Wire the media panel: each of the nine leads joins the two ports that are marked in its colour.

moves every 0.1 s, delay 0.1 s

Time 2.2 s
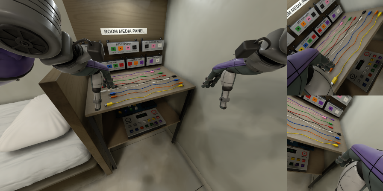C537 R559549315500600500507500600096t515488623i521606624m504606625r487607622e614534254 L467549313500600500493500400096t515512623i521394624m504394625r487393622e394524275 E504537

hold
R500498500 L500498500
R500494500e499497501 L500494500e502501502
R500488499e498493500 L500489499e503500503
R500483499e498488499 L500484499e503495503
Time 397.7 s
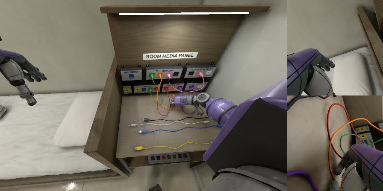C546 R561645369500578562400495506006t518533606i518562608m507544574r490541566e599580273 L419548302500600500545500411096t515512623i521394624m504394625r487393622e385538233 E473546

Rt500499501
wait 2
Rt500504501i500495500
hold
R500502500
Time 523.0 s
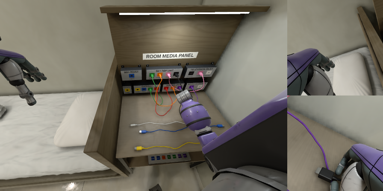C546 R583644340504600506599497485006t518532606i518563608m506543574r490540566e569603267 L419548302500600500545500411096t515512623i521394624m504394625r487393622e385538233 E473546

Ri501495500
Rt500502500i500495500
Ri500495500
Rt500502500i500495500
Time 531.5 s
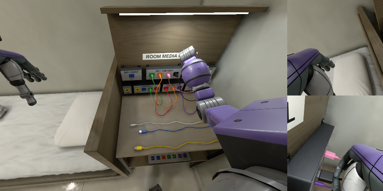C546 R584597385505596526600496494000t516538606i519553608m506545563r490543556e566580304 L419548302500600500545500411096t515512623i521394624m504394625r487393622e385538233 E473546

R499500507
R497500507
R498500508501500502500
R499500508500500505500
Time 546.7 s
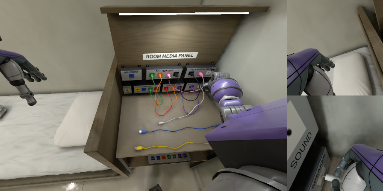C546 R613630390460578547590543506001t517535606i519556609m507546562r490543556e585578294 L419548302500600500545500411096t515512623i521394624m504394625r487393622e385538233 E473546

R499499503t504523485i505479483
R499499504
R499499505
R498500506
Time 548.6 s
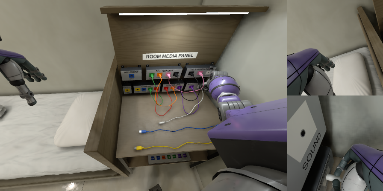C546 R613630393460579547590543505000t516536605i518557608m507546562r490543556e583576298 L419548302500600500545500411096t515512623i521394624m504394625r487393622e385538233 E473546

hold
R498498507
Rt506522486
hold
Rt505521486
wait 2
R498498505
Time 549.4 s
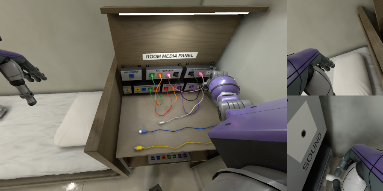C546 R613630393460579547590543505000t516536605i518556608m507546562r490543556e583576298 L419548302500600500545500411096t515512623i521394624m504394625r487393622e385538233 E473546

R499499502
R499499500
R500500499
hold
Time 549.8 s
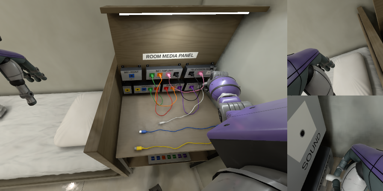C546 R613630392460578548590543506000t516536606i518556609m507546562r490543556e584576297 L419548302500600500545500411096t515512623i521394624m504394625r487393622e385538233 E473546

Rt504520487i505480485
Rt503516490i504483488r500501499
Rt502512494i503487492m500500499r500501498
Rt502508496i502491495r500500499
Rt500503499i500497499m500500499r500499501
R499500501t500499500i500501500m500500501
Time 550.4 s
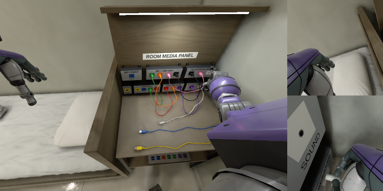C546 R613630392460578547590543506000t517535606i519556609m507546561r490544555e584577297 L419548302500600500545500411096t515512623i521394624m504394625r487393622e385538233 E473546

Rm500500501
Rt500498500i500502500
Rt500497500i500502500
Rt500494501i499507499m500499502r500499501
Rt500496500m500498506r500499505
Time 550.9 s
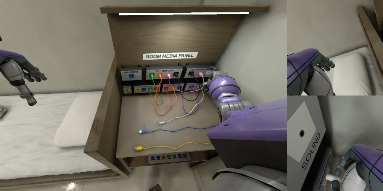C546 R613629392460578548590543506004t517533606i518559609m507546562r490543556e584577297 L419548302500600500545500411096t515512623i521394624m504394625r487393622e385538233 E473546

Rt501499500i500504499m500498507r500499505
Rm500498508r500499505
Ri500499500m500500506r500499505
R501499499t500498500i499502500m500500504r500499505
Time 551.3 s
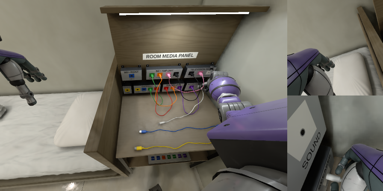C546 R613630393460578548590543506009t517530606i518564608m507543571r490541562e584576297 L419548302500600500545500411096t515512623i521394624m504394625r487393622e385538233 E473546

R504492494m500501502
R505486487501499499500
R501486473502495498500
R494491459504490497500m500500501
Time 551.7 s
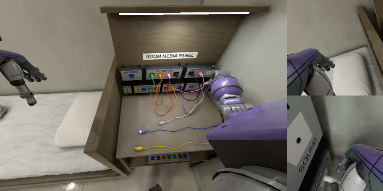C546 R614626389460578548591542507012t517528606i517566608m507544574r490541566e588580289 L419548302500600500545500411096t515512623i521394624m504394625r487393622e385538232 E473546

R487497450505487496500
R482501447505485495500e514523433
R479504448506483495500
R478505451506482495500
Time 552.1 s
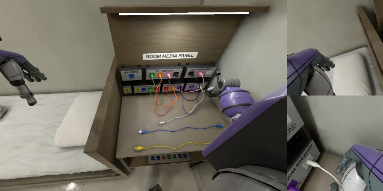C546 R609624372458578546591535524012t517528606i517566608m507544574r490541566e592588269 L419548302500600500545500411096t515512623i521394624m504394625r487393622e385538233 E473546

R478506454506481495500
R478506458506481495500
R480505462505482495500
R480506463505481495500
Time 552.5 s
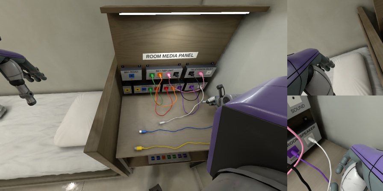C546 R599627351452578540582524552012t517528606i517567608m507544574r490541566e593592241 L419548302500600500545500411096t515512623i521394624m504394625r487393622e385538233 E473546

R481505467505481496500
R481505467505481496500
R482505469504481496500
R481506469504481496500
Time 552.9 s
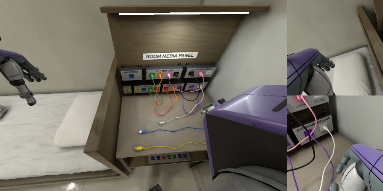C546 R591629336448579533567514573012t517528606i517567608m507544574r490541566e595587226 L419548302500600500545500411096t515512623i521394624m504394625r487393622e385538233 E473546

R480505471504481496500
R479505471503481497500e513475478
R478505472503481497500e515473483
R477505472503481497500e514474486
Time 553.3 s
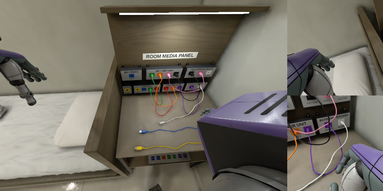C546 R584630325446581524549507587012t517528606i517567608m507544574r490541566e598581218 L419548302500600500545500411096t515512623i521394624m504394625r487393622e385538233 E473546

R473505472503480497500e512477490
R470505475503481498500
R465505480502481499500
R459505487502480499500
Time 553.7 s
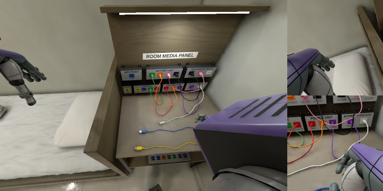C546 R572633312444582511521501598012t517528606i517567608m507544574r490541566e603570213 L419548302500600500545500411096t515512623i521394624m504394625r487393622e385538233 E473546

R453504501503479499500
R451503514503480499500
R452503524502482499500
R456504528502484499500
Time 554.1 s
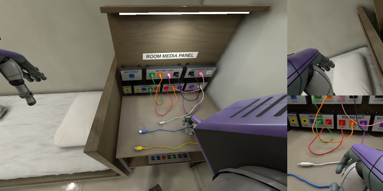C546 R552634313444583498492497600012t517528606i517567608m507544574r490541566e606575226 L419548302500600500545500411096t515512623i521394624m504394625r487393622e385538233 E473546

R462508527502486499500
R469512521502489500500
R481515512501494500500
R491515506501497500500
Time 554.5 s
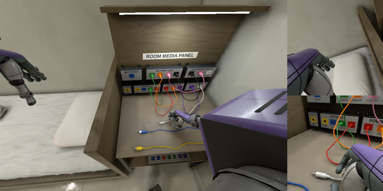C546 R539638322446584491476495597012t517528606i517567608m507544574r490541566e605580240 L419548302500600500545500411096t515512623i521394624m504394625r487393622e385538233 E473546

R497510502
hold
hold
hold
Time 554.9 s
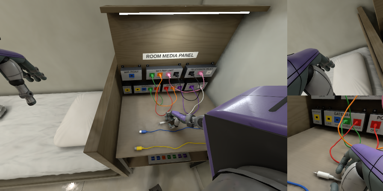C546 R537642324446584490473495596012t517528606i517567608m507544574r490541566e603582243 L419548302500600500545500411096t515512623i521394624m504394625r487393622e385538233 E473546

R491499503
R483500505
R483505503
R489510500
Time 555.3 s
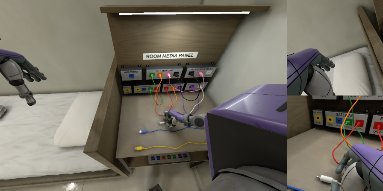C546 R532642325446584490473494596012t517528606i517567608m507544574r490541566e602584244 L419548302500600500545500411096t515512623i521394624m504394625r487393622e385538233 E473546

R495510499
R499508499
R500505500
hold
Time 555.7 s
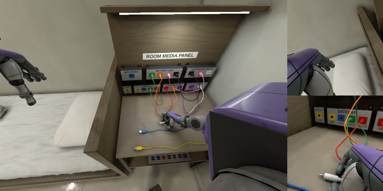C546 R530645325446584490473494596012t518528606i517567608m507544574r490541566e599587244 L419548302500600500545500411096t515512623i521394624m504394625r487393622e385538233 E473546

R500502500499500500500
Rt499499501
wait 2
Rt499502501i500497500
Rt499504501i500495500
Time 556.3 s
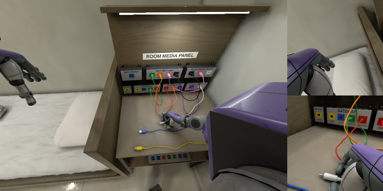C546 R531645325446584489473495596012t518528606i517567608m507544574r490541566e599587245 L419548302500600500545500411096t515512623i521394624m504394625r487393622e385538233 E473546

hold
Ri501495500
Rt499502500i501495500
Rt499502500i501495500
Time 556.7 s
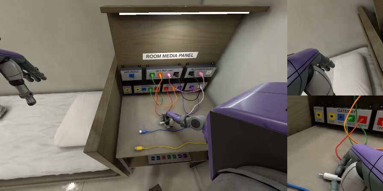C546 R531645325446584489473495596007t519531606i518562608m507544574r490541566e599587245 L419548302500600500545500411096t515512623i521394624m504394625r487393622e385538233 E473546

Rt499503500i500495500
Rt499503500i500495500
Rt499500500i500499499
Rt499505498i501494497m500500498r500500499
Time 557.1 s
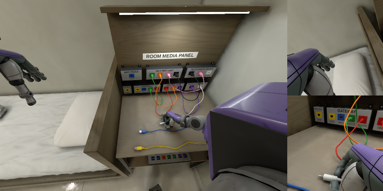C546 R531645325446584489473495596002t519533606i518556609m507544574r490541566e599587245 L419548302500600500545500411096t515512623i521394624m504394625r487393622e385538233 E473546

Rt500512495i502488493m500500497r500500497
Rt501516492i503485491m500500497
Rm500500497r500500497
Rt501516491i498485490m500500497r500500497
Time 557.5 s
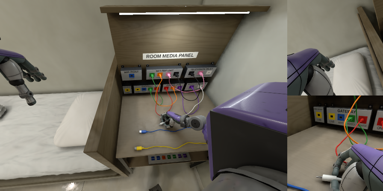C546 R530645325446584489473495596000t518534606i522556609m507544571r490541563e599587245 L419548302500600500545500411096t515512623i521394624m504394625r487393622e385538233 E473546

Rm500500497
Rm500500497r500500497
hold
Rm500500497r500501497
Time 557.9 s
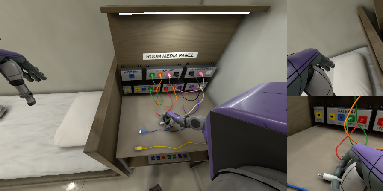C546 R530645325446584489473495596000t518535606i519555608m507544568r490541560e599587245 L419548302500600500545500411096t515512623i521394624m504394625r487393622e385538233 E473546

hold
Rm500500497r500501498
hold
Rm500501498r500501498
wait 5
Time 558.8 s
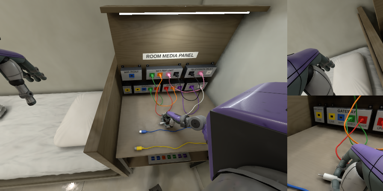C546 R530645325446584489473495596000t518535606i519555608m507545563r490543555e599587245 L419548302500600500545500411096t515512623i521394624m504394625r487393622e385538233 E473546

R503492500t502518490i504482488
R507482503500501500500t503522486i505479484
R517471509500504500500t503521487i505480485
R527467513500509500500t502517490i504484489m500501499r500501500
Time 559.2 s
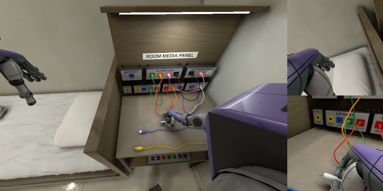C546 R532641326446584490474495597000t518535606i519555608m507545563r490543555e600585244 L419548302500600500545500411096t515512623i521394624m504394625r487393622e385538233 E473546

R535465517500513500500t501512493i503488492m500501498r500501499
R539468519500517500500t501512494m500501499e503495487
R539471520500518499500t501514492i503486491e498500488
R538475520499519499500t502516490i504484489m500500501r500500501
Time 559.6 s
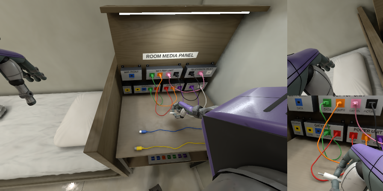C546 R547627333445584501494495600001t518535606i519555608m507546562r490544555e604581241 L419548302500600500545500411096t515512623i521394624m504394625r487393622e385538233 E473546

R535476520499520499500t502519488i504482487
R532479518499520499500t503521487i505480485
R528479516500520499500t503523485i505479483
R527480516500520499500t503520487i505480485
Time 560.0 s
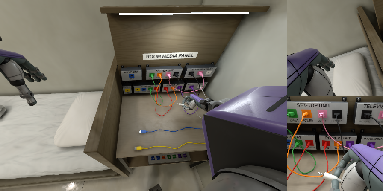C546 R561618341448585514521497598000t518535606i519555608m507546562r490544556e602583239 L419548302500600500545500411096t515512623i521394624m504394625r487393622e385538233 E473546

R525481516499520499500t503522485i505479483
R523481515499519499500
R522480515499519499500
R522481514499520499500
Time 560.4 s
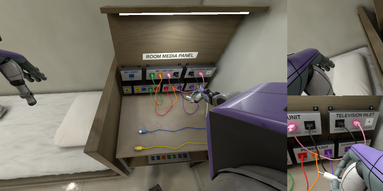C546 R573609349456585528551497586000t518535606i519555608m507546562r490544556e598588243 L419548302500600500545500411096t515512623i521394624m504394625r487393622e385538233 E473546

R521481514498520499500
R521481515498520499500
R521481516499519499500
R521482516499519499500
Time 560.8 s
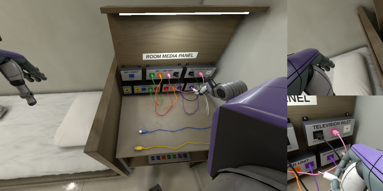C546 R582601355466586537572499569000t518536606i519555608m507546562r490544556e596590252 L419548302500600500545500411096t515512623i521394624m504394625r487393622e385538233 E473546

R522480517498519499500
R523480518498520500500e503490533
R525481519498520499500
R528482520499519499500
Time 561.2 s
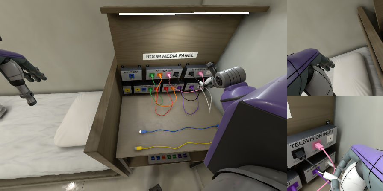C546 R592593363478587543589500546000t518536606i519555608m507546562r490544556e596586265 L419548302500600500545500411096t515512623i521394624m504394625r487393622e385538233 E473546

R533485523499519499500
R536491526498520500500
R537503526498519500500
R537513526499518499500e497487525
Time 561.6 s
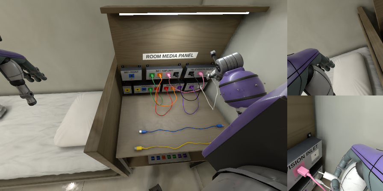C546 R605589372489588545597501523000t518536606i519555608m507546562r490544556e596582275 L419548302500600500545500411096t515512623i521394624m504394625r487393622e385538233 E473546

R530520525499515499500e495489523
R521519524500511499500
R511515521500506500500
R505509517
